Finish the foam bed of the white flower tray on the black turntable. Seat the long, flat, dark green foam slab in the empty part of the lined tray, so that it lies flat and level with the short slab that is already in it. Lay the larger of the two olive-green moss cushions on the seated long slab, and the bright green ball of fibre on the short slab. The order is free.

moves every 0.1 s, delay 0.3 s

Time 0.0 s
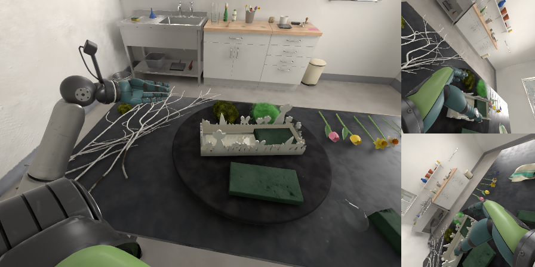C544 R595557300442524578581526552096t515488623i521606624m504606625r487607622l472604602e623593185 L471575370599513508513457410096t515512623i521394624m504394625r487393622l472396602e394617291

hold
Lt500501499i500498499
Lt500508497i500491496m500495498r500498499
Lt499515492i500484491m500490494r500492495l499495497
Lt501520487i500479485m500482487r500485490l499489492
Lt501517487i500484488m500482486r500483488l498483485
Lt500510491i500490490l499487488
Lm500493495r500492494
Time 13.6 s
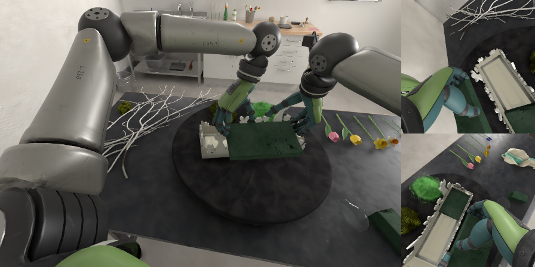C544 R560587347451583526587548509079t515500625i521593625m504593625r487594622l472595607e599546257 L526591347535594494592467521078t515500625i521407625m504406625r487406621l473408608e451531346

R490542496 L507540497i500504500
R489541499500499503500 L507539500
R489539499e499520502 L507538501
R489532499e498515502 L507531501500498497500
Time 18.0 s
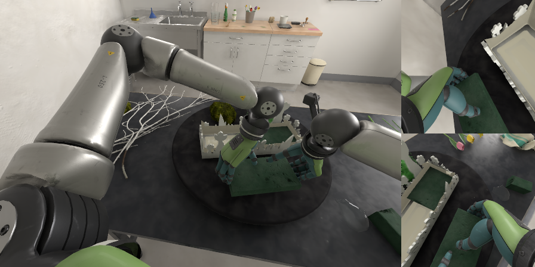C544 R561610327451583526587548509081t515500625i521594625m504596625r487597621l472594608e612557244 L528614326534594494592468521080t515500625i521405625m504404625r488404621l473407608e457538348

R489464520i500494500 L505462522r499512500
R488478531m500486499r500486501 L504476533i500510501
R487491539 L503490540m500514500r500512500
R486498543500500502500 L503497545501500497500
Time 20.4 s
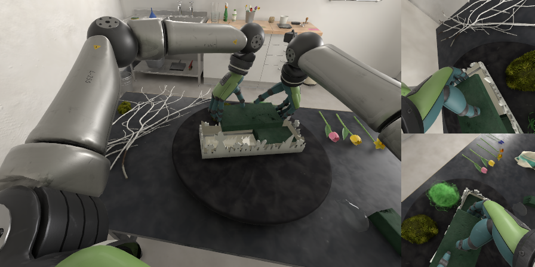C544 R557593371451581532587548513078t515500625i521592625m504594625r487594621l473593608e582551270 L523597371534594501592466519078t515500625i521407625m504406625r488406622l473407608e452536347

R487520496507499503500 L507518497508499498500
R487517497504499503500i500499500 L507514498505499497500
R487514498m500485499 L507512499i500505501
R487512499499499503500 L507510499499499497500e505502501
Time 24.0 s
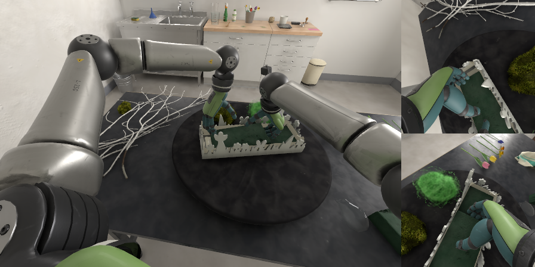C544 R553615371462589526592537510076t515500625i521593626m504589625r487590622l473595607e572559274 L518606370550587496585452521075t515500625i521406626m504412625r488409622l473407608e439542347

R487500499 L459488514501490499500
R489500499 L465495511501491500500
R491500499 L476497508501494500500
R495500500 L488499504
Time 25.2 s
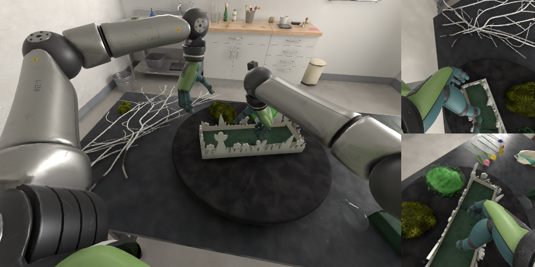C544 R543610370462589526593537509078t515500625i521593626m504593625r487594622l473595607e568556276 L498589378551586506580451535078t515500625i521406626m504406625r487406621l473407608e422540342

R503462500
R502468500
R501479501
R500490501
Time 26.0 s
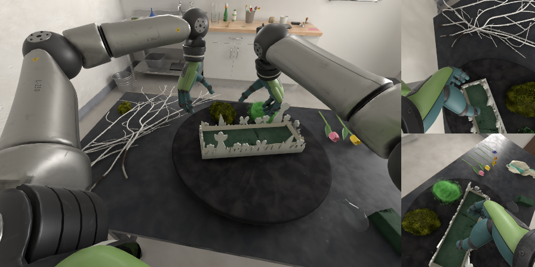C544 R544587371462589526592537510078t515500625i521593626m504593625r487594622l473595607e567546275 L498589377551586505580451535078t515500625i521406626m504406625r487406621l473407608e422540342

hold
R510500498500501500500 L503501502499496500500t500507500i500493500m500493500r500493500l499493497
R522500495500503500500 L508501504498492499500t500512499i500491500m500488500r500487500l499490495
R536500492500506500500e525496490 L514502505497488497500t500516495i500485495m500484497r500484497l499485491e509496503
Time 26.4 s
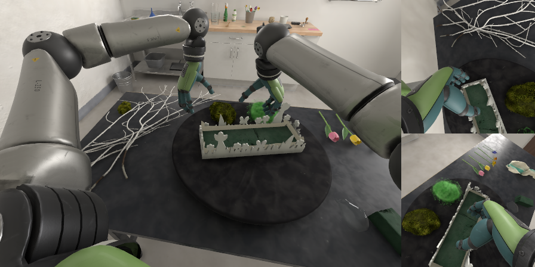C544 R545587371462589526592537510078t515500625i521593626m504593625r487594622l473595607e567546275 L498589377551586505580451535078t515500625i521406626m504406625r487406621l473407608e422540342

R544499489500508500500 L516502505497485496500t500517493i500485493m500486495r500484494l500485490
R548498488500508500500 L517502506497483496500t499513493i500487493m500488494r500488494l500488491
R551499488500508500500 L519502507496482496500t498508495i501489494m500492495r500493496
R552500488500509500500 L519503507496482495500i501492495r500497498l500496497
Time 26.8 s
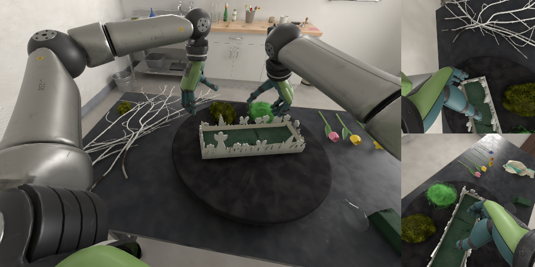C544 R553587369463589528593537505078t515500625i521593626m504593625r487594622l473595607e573545273 L501589379552585509574450545096t515512623i521397625m504395625r487393621l472398603e425539343

R550500488500509500500 L518502507497482495500t498500499i500494496
R551499488500509500500e522498486 L518502507496482495500t502500500i500494496
R550499489500508500500e519497486 L519502507496482496500t502500500i500494496
R551499488500508500500e518499487 L519502507496482496500i501494496
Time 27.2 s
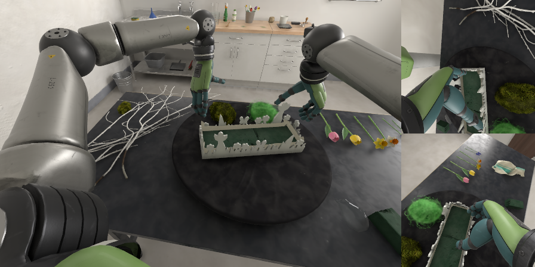C544 R575586363467589533593537494078t515500625i521593626m504593625r487594622l473595607e586545267 L509590382553583518557449565096t514525617i521386621m504382618r487382615l473388597e429539344

R550499488500508500500e515501488 L519502507497482495500i500495496
R549499488500509500500e513501490 L519502506497482495500
R546499489500508500500e510501492 L518502506496483496500i500496497
R538500491500506500500e507500494 L519502507496482496500i501496497
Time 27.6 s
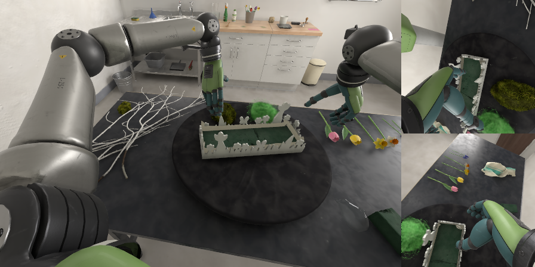C544 R597586358471588537591537482078t515500625i521593626m504593625r487594622l473595607e595545261 L517591386552581528533450580096t515524616i521383619m504382618r487381615l472385595e434540346

R525500494500504500500 L519502507497482495500i501496497
R512499498 L518502507497483495500i500496497
R504500500500501499500 L518502507496483495500i500496497
L520503507496482496500i500496497
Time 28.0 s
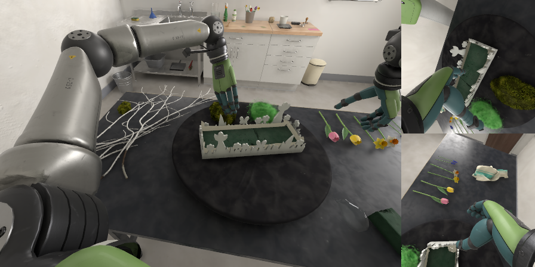C544 R617586354475588540588538472078t515500625i521593626m504593625r487594622l473595607e599545257 L526592389548579538507454588096t515524616i521383619m504382618r487381615l472385595e438541347

L519502507497482496500i500496497
L519502507497483496500i500496497
L519502507496483495500
L519502507496483495500
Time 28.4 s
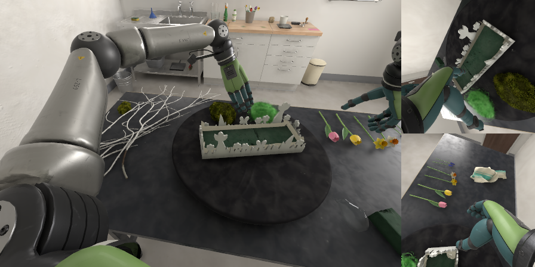C544 R620586353477588540588537470078t515500625i521593626m504593625r487594622l473595607e599545257 L534593392542579546480459589096t515524616i521383619m504382618r487381615l472385595e442542348

L520502507497482496500e511496500
L520502507497482496500e513495500
L520501507497482495500e512496500
L519502507496482495500
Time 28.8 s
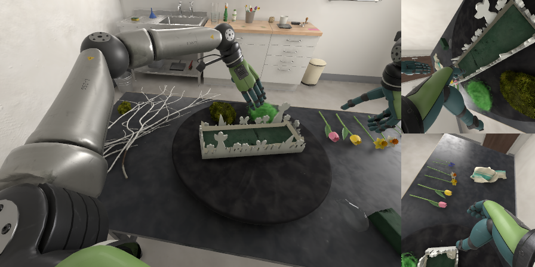C544 R620586353477588540588537470078t515500625i521593626m504593625r487594622l473595607e599545257 L542594396534579551455466582096t515524616i521383619m504382618r487381615l472385595e447542348

L520502507496483495500
L520502507497483496500
L520502508497482496500
L519502507496482496500
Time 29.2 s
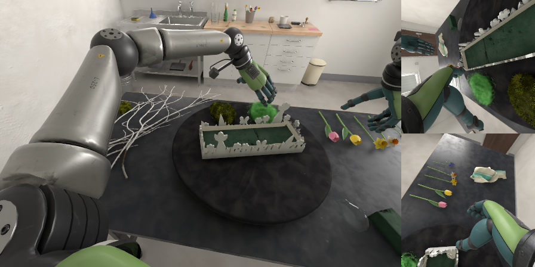C544 R620586353477588540588537470078t515500625i521593626m504593625r487594622l473595607e599545257 L551595399523580555429474566096t515524616i521383619m504382618r487381615l472385595e454540348

L518502507496482495500
L517502507497483495500
L516503506497483496500
L515503506496482496500
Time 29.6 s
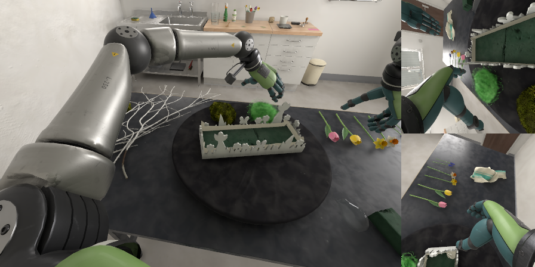C544 R620586353477588540588537470078t515500625i521593626m504593625r487594622l473595607e599545257 L559596402513582556413482546096t515524616i521383619m504382618r487381615l472385595e462538348

L514504506497482496500
L516510507497483496500e521503496
L519518507497484496500
L513523505497487497500
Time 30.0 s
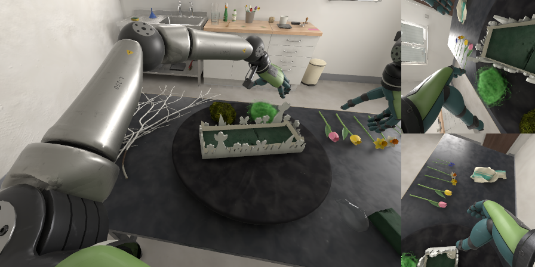C544 R620586353477588540588537470078t515500625i521593626m504593625r487594622l473595607e599545257 L565597405505584554404489525096t515524616i521383619m504382618r487381615l472385595e468537346

L505521501498492498500
L500513500499496499500
L499505500
hold
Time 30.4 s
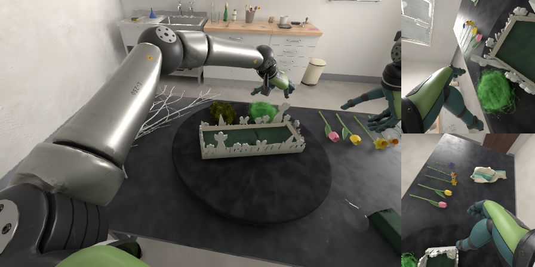C544 R620586353477588540588537470078t515500625i521593626m504593625r487594622l473595607e599545257 L571604407497586550400495502096t515524616i521383619m504382618r487381615l472385595e478538345

hold
L499508502t500498501i501500499m500503502r500503502l500502501
L499516504501501500500t501497501
R500500500 L499523504501502500500l499501501
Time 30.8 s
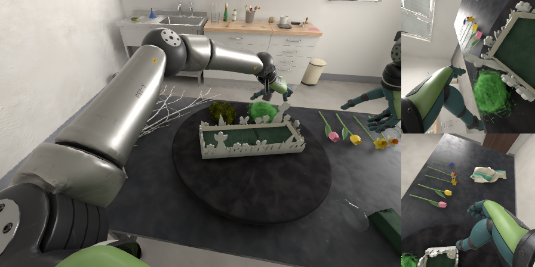C544 R620586353477588540588537470078t515500625i521593626m504593625r487594622l473595607e599545257 L571607407496587550400496499096t515524616i521383619m504382618r487381615l472385595e479539345

L499524504l499498498
L499526503
L500525502l500499499
L500522501l499497498
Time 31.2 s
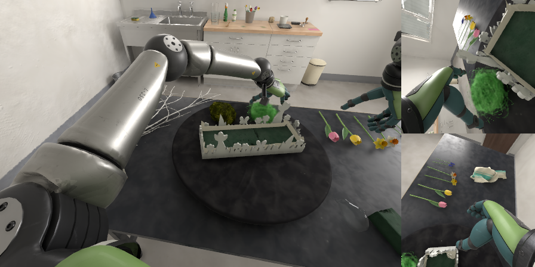C544 R620586353477588540588537470078t515500625i521593626m504593625r487594622l473595607e599545257 L571613409497586550400496500096t516522617i521386621m504385620r487384616l473389598e480543345

L500517501
L500509500l499498498
hold
L500500500
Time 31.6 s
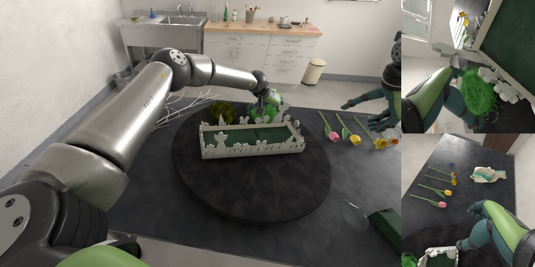C544 R620586353477588540588537470078t515500625i521593626m504593625r487594622l473595607e599545257 L571623410497586550400496501096t516521617i521386621m504385620r487384617l472389598e481550346

hold
Lt499499501i500507503m500502502r500503502l500504503
Lt499493505i500516505m500508505r500509505l500509507
Lt499490506i500517504m500512505r500513505l501511508
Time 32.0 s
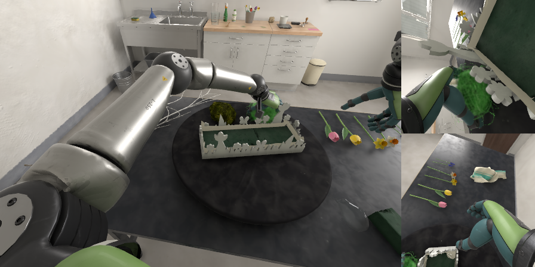C544 R620586353477588540588537470078t515500625i521593626m504593625r487594622l473595607e599545257 L571626410497586550400496501096t516521617i521386621m504385620r487384617l472387596e482551346

Lt500490505i500512501m500513503r500513503l501510506
Lt500488503i500507499m500511501r500511501l501509505
Lt500488502i500508499m500511500r500512500l500508504
Lt500486501i500510500m500512500r500511500l500503502
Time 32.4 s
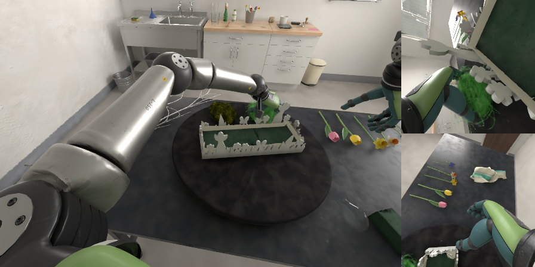C544 R620586353477588540588537470078t515500625i521593626m504593625r487594622l473595607e599545257 L571626410497586550400496501096t515515622i521404627m504394625r487395621l472397603e482551346

Li500510500m500512500r500511500l500506502
Li500505500m500512500r500510500l500509502
Lt500492499i500504500m500505500r500505500l500506501
Lt500488500i500504500m500505500r500504500l499502500
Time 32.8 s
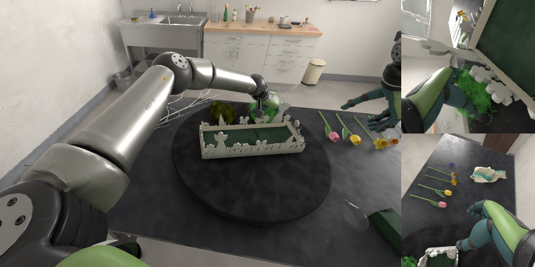C544 R620586353477588540588537470078t515500625i521593626m504593625r487594622l473595607e599545257 L571626410497586550400496501080t515504625i521411625m504407625r487408622l472405607e482551346

Lt500495501i500503500m500501500r500505500l499503499
Lt500489501i500507500m500504500r500506500l499504498
Lt501482499i500511499m500506499r500506500
Lm500506499l500501499
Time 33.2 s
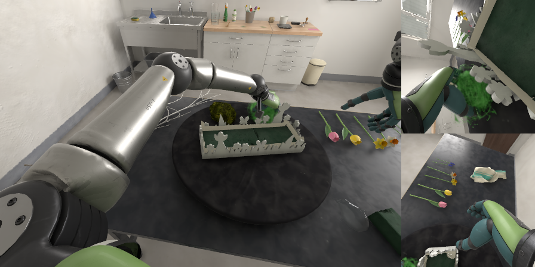C544 R620586353477588540588537470078t515500625i521593626m504593625r487594622l473595607e599545257 L571626410497586550400496501066t515497624i521416626m504416625r487416622l473417611e482551346

Lt500484498i500510499m500507499r500506500l500503500
Lt500489499i500509499m500507500r500508500l500507500
Lt500494499m500506500r500509499l500507500
Lt500497500i500505500m500505500r500508499l500506500
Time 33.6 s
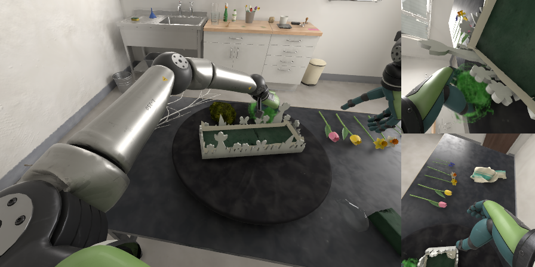C544 R620586353477588540588537470078t515500625i521593626m504593625r487594622l473595607e599545257 L571626410497586550400496501047t516485624i521423625m504421625r487422622l472421609e482551346

Lt499498500l500504500
Lt499498500r500505500
Ll500502500
Lt499497500
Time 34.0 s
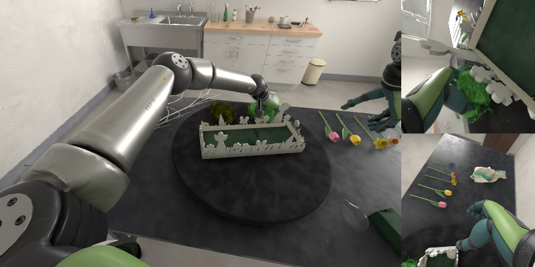C544 R620586353477588540588537470078t515500625i521593626m504593625r487594622l473595607e599545257 L571626410497586550400496501041t516484624i521427625m504427625r487429622l472429609e482551346

L500499500i500502500m500501500
L500494500t500497500
L500488500
L500480500
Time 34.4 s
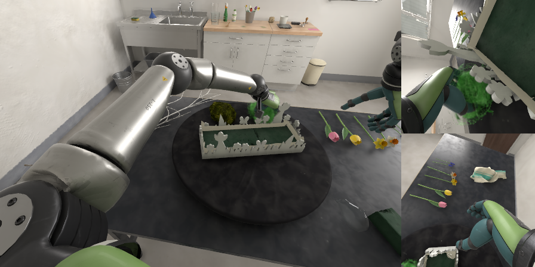C544 R620586353477588540588537470078t515500625i521593626m504593625r487594622l473595607e599545257 L571626410497586550400496501044t516487624i521428625m504428625r487432622l472432609e482551346

L500475500500501500500t499496500
L500471500500506500500
L499472500501512499500
L497471501502516499500
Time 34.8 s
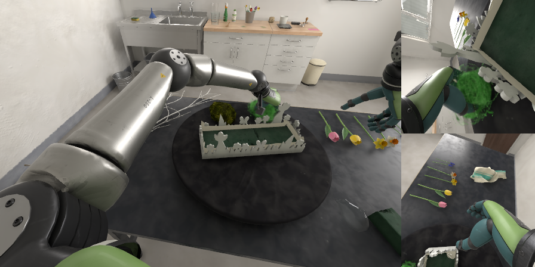C544 R620586353477588540588537470078t515500625i521593626m504593625r487594622l473595607e599545257 L571621410497586550400496501046t516489625i521427626m504428625r487432622l472432609e481548346

L497472500502518499500
L498471498502520499500
L498472495503520499500
L497474491503519499500
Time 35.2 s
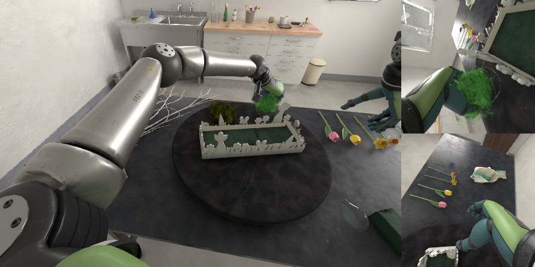C544 R620586353477588540588537470078t515500625i521593626m504593625r487594622l473595607e599545257 L571609410505586552401497516047t516490625i521427626m504428625r487432622l472432609e475547347

L497478487502519500500
L498480484502519500500
L497484482502519499500
L497487479502519499500
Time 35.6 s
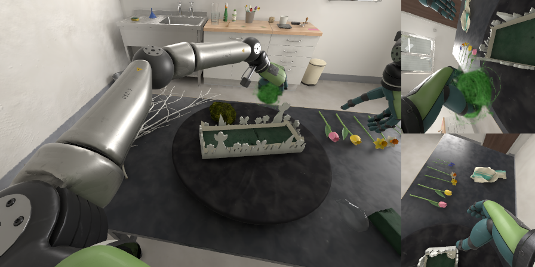C544 R620586353477588540588537470078t515500625i521593626m504593625r487594622l473595607e599545257 L570597407521583551410497543047t516490625i521427626m504428625r487432622l472432609e471549348

L497488476502519499500
L497489473502519500500
L496489472502519500500
L496490473502519499500
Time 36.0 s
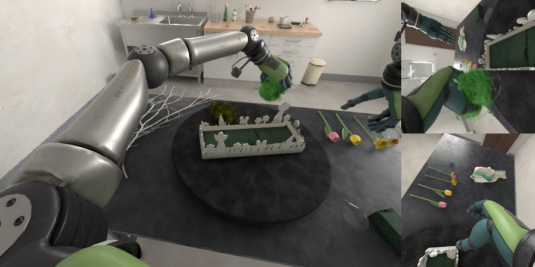C544 R620586353477588540588537470078t515500625i521593626m504593625r487594622l473595607e599545257 L570589399536582545426496567047t516490625i521427626m504428625r487432622l472432609e467549349

L497491473502519499500
L497493475502519499500
L498494477502519500500
L498498480502519500500
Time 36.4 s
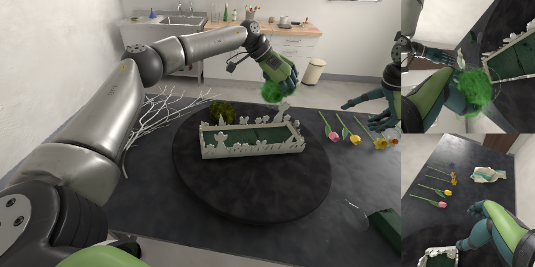C544 R620586353477588540588537470078t515500625i521593626m504593625r487594622l473595607e599545257 L568584387549580535448494585047t516490625i521427626m504428625r487432622l472432609e464548349

L498502482502519499500
L498511486502519499500
L499518490502519499500
L500526495502518500500
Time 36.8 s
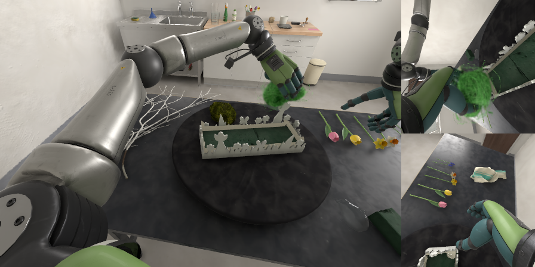C544 R620586353477588540588537470078t515500625i521593626m504593625r487594622l473595607e599545257 L568582376558578523474491596047t516490625i521427626m504428625r487432622l472432609e465549349

L500529500502515500500
L500529501501509500500
L500524501
L500514500
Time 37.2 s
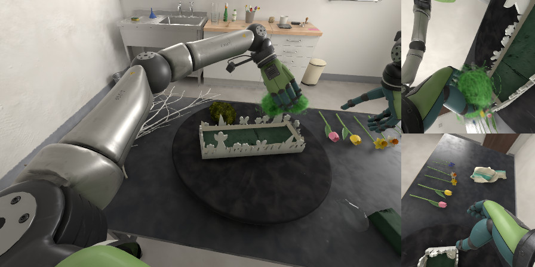C544 R620586353477588540588537470078t515500625i521593626m504593625r487594622l473595607e599545257 L567589371563577508502488599047t516490625i521427626m504428625r487432622l472432609e470553349

hold
L500500500
hold
L500501500
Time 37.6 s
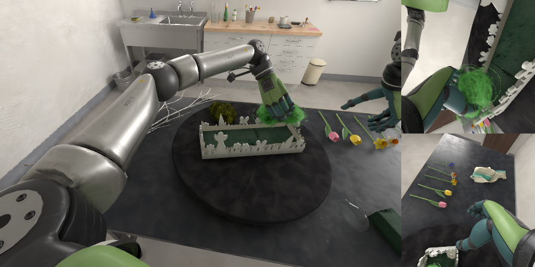C544 R620586353477588540588537470078t515500625i521593626m504593625r487594622l473595607e599545257 L567599371564577503510488599047t516490625i521427626m504428625r487432622l472432609e473558349

L501509497
L502519495500499500500
L502526496e497508501
L501529498
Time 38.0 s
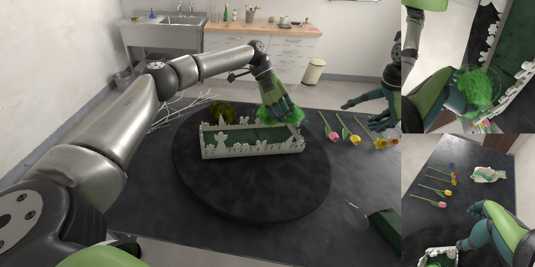C544 R620586353477588540588537470078t515500625i521593626m504593625r487594622l473595607e599545257 L567599371564577504510487599047t516490625i521427626m504428625r487432622l472432609e473558349

L501523499
L500518499
L500509500
L500503500
